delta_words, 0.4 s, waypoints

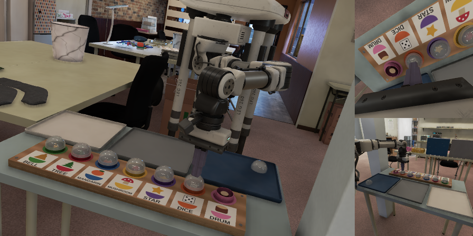R 109 341 634, 0 100 -1, -89 0 46, 0. Base. Camera 411, 6 32 95, 98 -17 0

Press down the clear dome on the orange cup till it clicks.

R down 21 tipaway 0 open 1 B499500500
